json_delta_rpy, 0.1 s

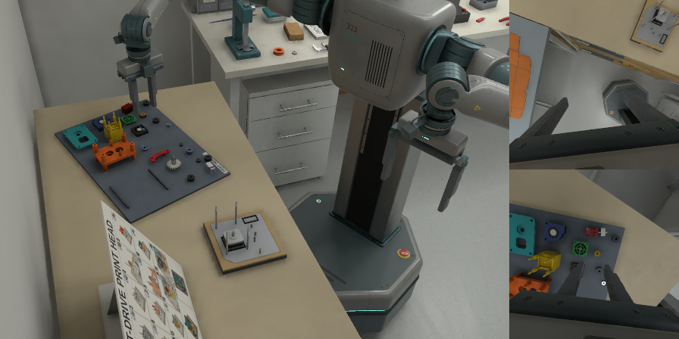R 505 -512 69, 0 0 -100, -99 10 0, 49. L 453 346 251, 0 0 -100, 0 -100 0, 128. Base. Camera 1342 647 1043, -58 -49 -66, -67 74 4

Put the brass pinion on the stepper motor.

{"right": {"position": {"x": -1.8, "y": -3.1, "z": -2.0}}}
